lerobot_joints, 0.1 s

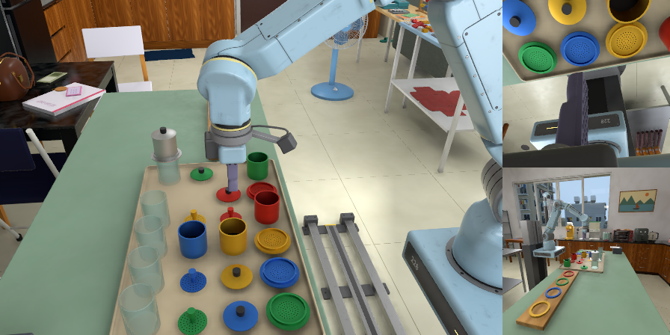R joints 20 27 17 99 -27 65 -17, 555 -66 1034, 0 0 -100, 0 -100 0, 72. Torso joints 519. Base. Camera 579 504 1428, -8 -84 -54, -100 10 0
{"j1.pos": 20.0, "j2.pos": 26.6, "j3.pos": 17.3, "j4.pos": 99.0, "j5.pos": -27.4, "j6.pos": 65.3, "j7.pos": -16.8, "grip.pos": 100, "t1.pos": 518.8, "forward.pos": 0.0, "left.pos": 0.0, "turn_left.pos": 0.0}

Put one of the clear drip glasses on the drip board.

{"j1.pos": 15.8, "j2.pos": 31.9, "j3.pos": 18.4, "j4.pos": 92.6, "j5.pos": -30.0, "j6.pos": 66.9, "j7.pos": -11.9, "grip.pos": 100, "t1.pos": 518.3, "forward.pos": 0.0, "left.pos": 0.1, "turn_left.pos": 0.0}
